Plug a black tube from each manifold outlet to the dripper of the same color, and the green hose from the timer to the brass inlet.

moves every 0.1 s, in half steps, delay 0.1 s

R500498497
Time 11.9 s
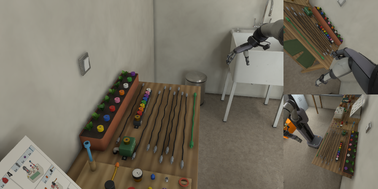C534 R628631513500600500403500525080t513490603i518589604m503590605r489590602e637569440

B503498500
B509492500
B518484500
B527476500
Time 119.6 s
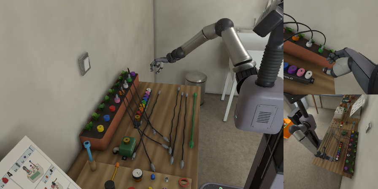C534 R519661555463592485414473544021t513523604i520556605m505556605r492534556e599582514

R526592501528478450500
R523602500524482455500
R519598500519488463500e438538491
R515582498515492470500e453534496
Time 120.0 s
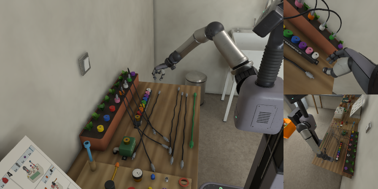C534 R524677556491599496405492532021t513523604i520556605m505556605r492534556e587586510

R511560498513496478500
R508534498
hold
R503504498
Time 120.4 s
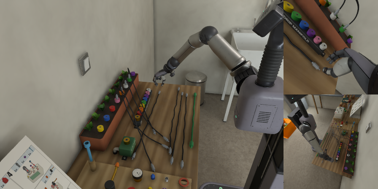C534 R525685556500600501404500530021t513523604i520556605m505556605r492534556e583590510

hold
hold
hold
R498508492500498500500
R495518484
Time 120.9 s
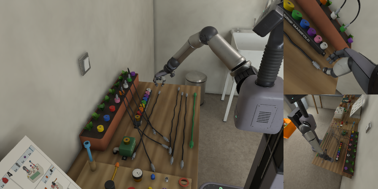C534 R525686556500600501404500530021t513523604i520556605m505556605r492534556e583590510

R494532478
R492542475501500497500
R494548478
R495546484
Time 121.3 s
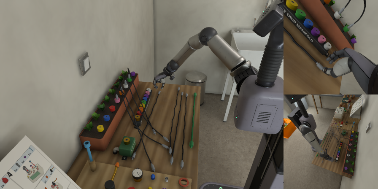C534 R524691553501600502404500529021t513523604i520556605m505556605r492534556e582593513

R499536491
R502526496
R501514497
hold
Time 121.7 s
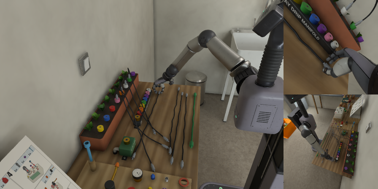C534 R524697552501600502404501529021t513523604i520556605m505556605r492534556e583597516

hold
hold
Rt500503500i500496500m500496500
Rt500504500m500495500
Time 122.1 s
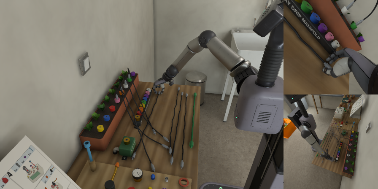C534 R524698552501600502404500529019t513523604i520555605m505555605r492534556e583597516

Rt500504500i500495500m500495500
Rt500504500i500495500m500495500
Rt500504500i500494500m500495500
Rt500499500i500494500m500499500
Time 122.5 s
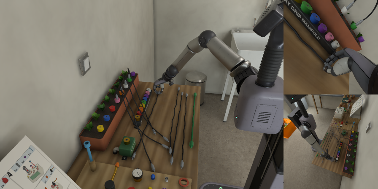C534 R523697551501600502404500529010t513527605i520550606m505550606r492534556e583597516

Ri500493500
Ri500493499
Rt501510498i499496498m500495498r500500499
Rt502519494i498494496m499491496r500500497
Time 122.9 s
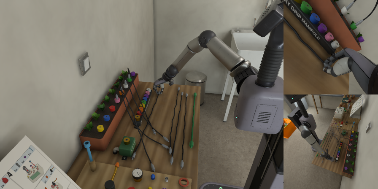C534 R523697551501600502404500529009t513526605i521545606m505549605r492534556e583597516

Rt502524491i497491495m499489495
hold
Rr500500498
Rr500500498
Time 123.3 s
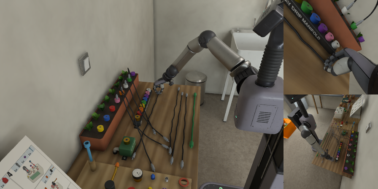C534 R523698551501600502404500529006t513529604i520546605m505548605r492534552e583597516

R504498500r500500498
R508480498
R516456495498500501500i498489496r500500498
R532424488490500503500
R551404483481502507500e534428463
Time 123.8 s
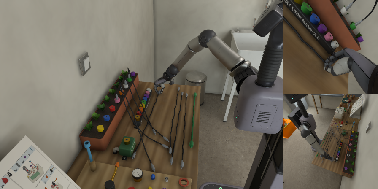C534 R525694551501600501404501529006t512529604i521546605m505548605r492534550e584592514

R567410480463502513500m499488495r500501498
R579430480449504517500
R584454480437504519500
R582470481432504520500
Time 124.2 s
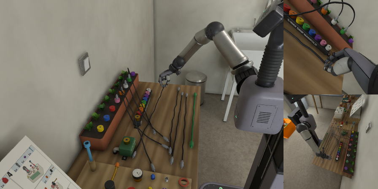C534 R535680548493598481405499530006t513528604i521546605m504548606r492535548e593584512

R579478480433504520500t502522491r500501499e562514549
R577482481434504522500
R577484484434506521500
R577486488434506521500
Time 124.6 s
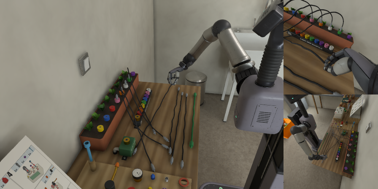C534 R548676543481582446406500533006t513528604i521546605m504548606r492536547e604586520

R578486497434508521500
R578482509435510523500e561552550
R576472533437514524500
R572464561443518522500e543558540
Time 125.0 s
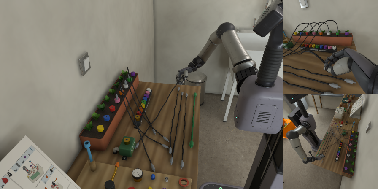C534 R561673543468553421407501538006t513528604i521546605m504548606r492536547e613594528

R559454598458522519500e530558534
R543448626473524517500e525556527
R520444642487528513500e532556525
R498442644496534512500
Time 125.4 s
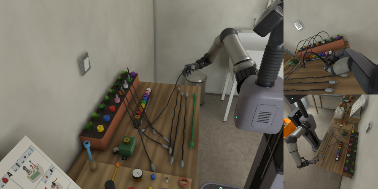C534 R570664559453529417413501549006t513528604i521546605m504548606r492536547e618603533

R461448624498540513500
R422454599501546513500
R385468560503550512500
R358478528503550510500e473478490
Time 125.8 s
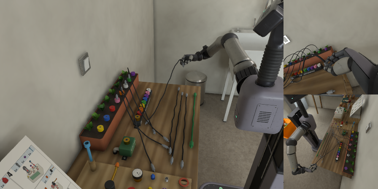C534 R563656580434525429426496567006t513528604i521546605m504548606r492536547e619608535

R344488501503550510500
R337494486503548510500
R336496480502548508500
R334498477502548508500
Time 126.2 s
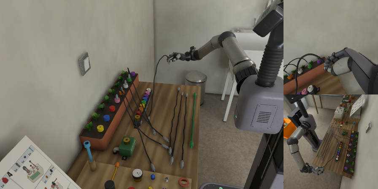C534 R537654583416521450447490584006t513528604i521546605m504548606r492536547e613605533

R333498475502548508500
R334500472501546506500
R334506472500544507500
R338514472496542509500
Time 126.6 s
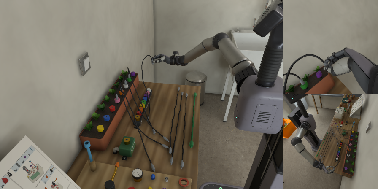C534 R510653581405516475473486595006t513528604i521545605m504548606r492536547e601608531

R357530472491534512500
R381546474486526515500
R419550479486514515500
R450546483487506513500
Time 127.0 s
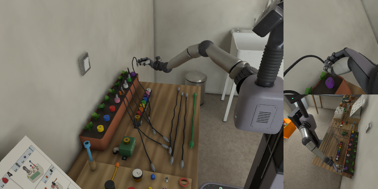C534 R487657579401507493492489599006t513528604i521545605m504548606r492536547e582619524

R477530488492502510500
hold
hold
hold
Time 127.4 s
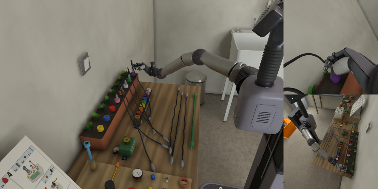C534 R483662578400502494494494600006t513528604i521545605m504548606r492536547e579624523

hold
hold
hold
hold
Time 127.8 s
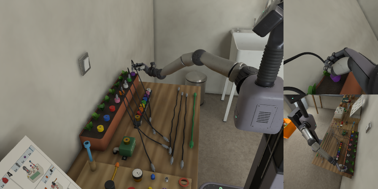C534 R483662578400502494494494600006t513528604i521545605m504548606r492536547e578625523

hold
R500496496
hold
hold
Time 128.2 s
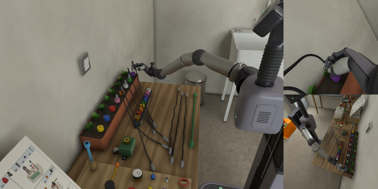C534 R483662578400502494494494600006t512528604i521545605m504548606r492536547e578624522

hold
hold
hold
hold
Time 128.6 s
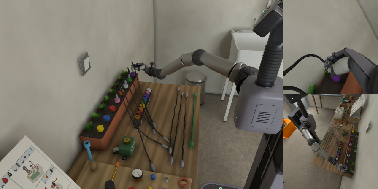C534 R482662578400502494494494600006t512528604i521545605m504548606r492536547e578624522

hold
hold
hold
hold
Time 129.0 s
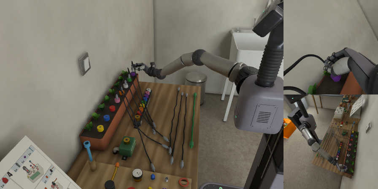C534 R482662578400502494494494600006t512528604i521545605m504548606r492536547e578624522

R504500500491500494500
R504502500487500489500
R504502500487500489500
R503502498
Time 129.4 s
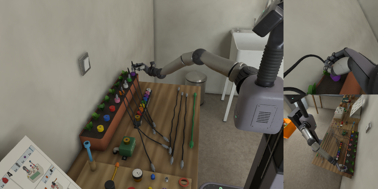C534 R483663578400505494494498600006t512528604i521545605m504548606r492536547e579622523

R502504499
R502506499
R501510497
R501512495
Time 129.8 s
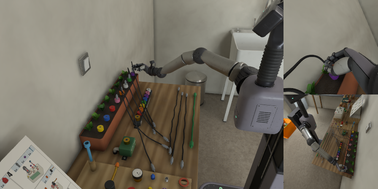C534 R483664578400507494494501600006t512528604i521545605m504548606r492536547e579623523

R501514495
R500516493
hold
R500514496
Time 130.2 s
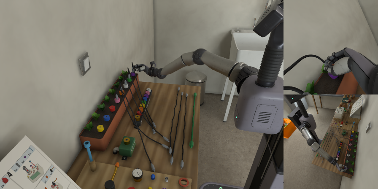C534 R483665578400505494494500600006t513529604i521545605m504548606r492536547e579624523

hold
hold
hold
hold
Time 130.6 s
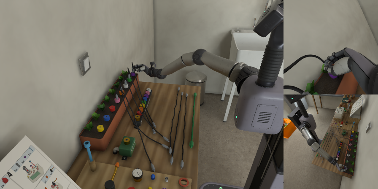C534 R483665578400505494494500600006t513529604i521545605m504549606r492536547e579624523

hold
hold
hold
hold
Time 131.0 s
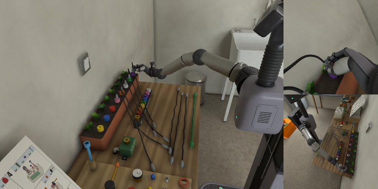C534 R483665578400505494494500600006t513529604i521545605m504549606r492536547e579624523

hold
hold
hold
R498518497
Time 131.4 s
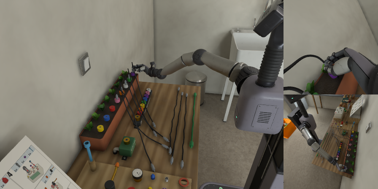C534 R483665578400505494494500600006t513529604i521545605m504549606r492536547e579624523

R497522495
R497526495
R496526493
R498530492
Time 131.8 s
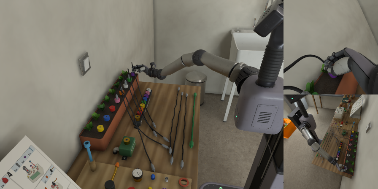C534 R483665578400505494494500600006t513529604i522546606m504549606r492536547e578625522

R498532492
R498536492
R497538490
R495538491
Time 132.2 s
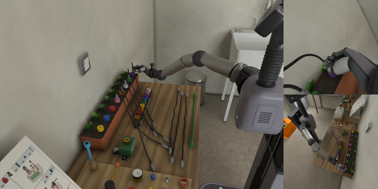C534 R483666577400504494494499600006t515530604i522547606m504550607r492536547e578627522

R496534493
R495526496
R497516499
R498508501
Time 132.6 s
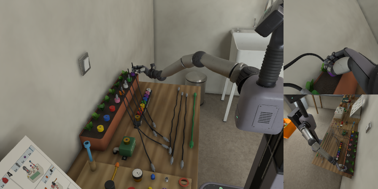C534 R483666577400504494494499600006t515531604i523548606m504551607r492536547e578627522

R498502501
R498500501
R500498500
hold
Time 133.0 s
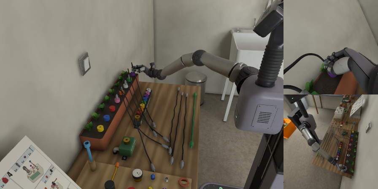C534 R483666578400506494494500600005t515531604i522548606m504550607r492536547e579625523

hold
hold
R501498497t501520492i496487495m500486493
R498496497499502498500t500516494i496490496m500489494r500500501
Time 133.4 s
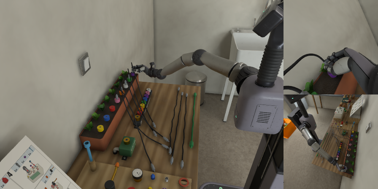C534 R483666578400506494494501600005t514531604i522548606m504550607r492536547e579624523

R497490495497516483500t499505498i498498498m501497497r500499504
R497484490494530466500t499495500i499507499m502505498r500499504
R498482489490536457500t499493500i500509499m501507499r500498506e457422444
R499480491492538456500t499493501i499509500m501507500r500499506e445430424
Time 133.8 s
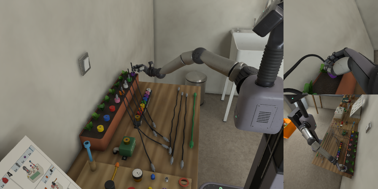C534 R482665578402517503504503600011t513527604i520551605m504552605r492535551e576616519

R499480494492536460500i499504500m501503500
R499480494494532466500t500499500r500500502
R497480495494528471500
R494480494496524474500e465500446
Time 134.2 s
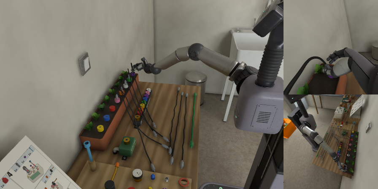C534 R482664578410539521524504597022t513522605i520557605m505556605r492534556e566610505

R492480491496524474500e484506477
R492480491494530466500e496520505
R496486493491534461500
R500494493489526467500
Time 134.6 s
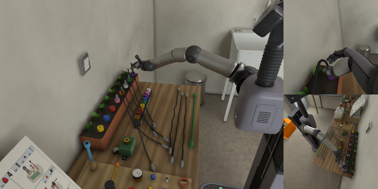C534 R481660578422553533540501592021t513523604i520557605m505556605r492534556e564613503

hold
hold
hold
hold
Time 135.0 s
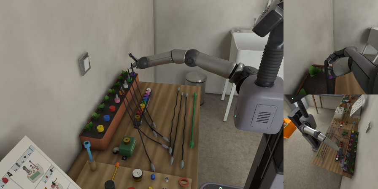C534 R481661577432563537548500588021t513523604i520557605m505556605r492534556e564616504

hold
R502496496t500505500i500496500m500496500
R503494498
Ri500496500m500496500
R503496498t500504500i500496500m500496500
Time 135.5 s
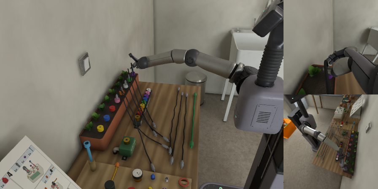C534 R482660577432563537547500588014t513527604i520553605m505553605r492534556e564615504

Rt500504500i500496500m500496500
Rt500504500i500496500m500495500
Rt500504500i500496500m500495500
Rt500504500i500496500m500495500
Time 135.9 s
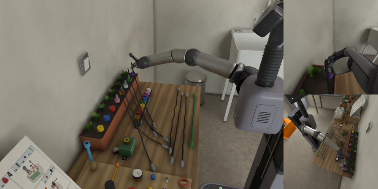C534 R482660577432563537547500588005t513530605i520549605m505548605r492534556e564615504

Rt500505500i500496500m500499500
Rt499506499i500495500m500500499
Rt499507499i500495500
Rt499502499i500494499
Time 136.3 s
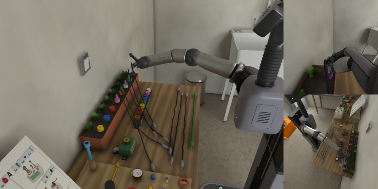C534 R482660577432563537547500588002t513532605i520545606m506548606r492534556e564615504

Rt499504499
Rt500511497i498494498m499496499r500500499
Rt500517494i497493497m499494498r500500497
Rt501520492i497491496m499493497
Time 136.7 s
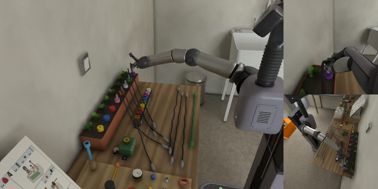C534 R482660577432563537547500588001t514532606i521543606m505547605r492534555e564615504

Rt500513496i498494498m500496499r500500498
R501504497t500511497r500500498
R501510497i498494498r500500498
R499518498t500512496r500501498
